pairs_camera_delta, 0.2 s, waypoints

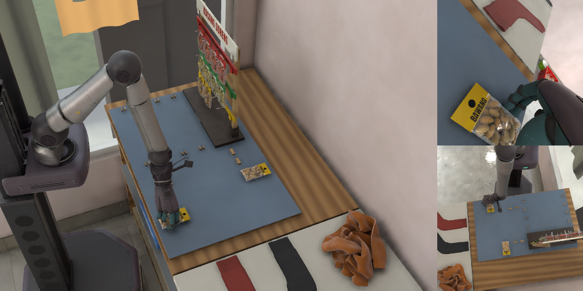R -176 256 1802, -19 74 64, 42 65 -63, 52, tips 15 11 125, 24 79 126, 6 76 126, -10 40 66, -22 39 59. Base. Camera 1501, 1 -70 -72

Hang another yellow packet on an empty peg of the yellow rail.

position x=+0 y=+0 z=+0 grip=-17 thumb thumb_x=+0 thumb_y=+9 thumb_z=-1 index index_x=+0 index_y=-4 index_z=-1 middle middle_x=+0 middle_y=-2 middle_z=-2 ring ring_x=+0 ring_y=+0 ring_z=-3 little little_x=+1 little_y=+0 little_z=-2 | base forward=+0 left=+0 turn_left=+0.0
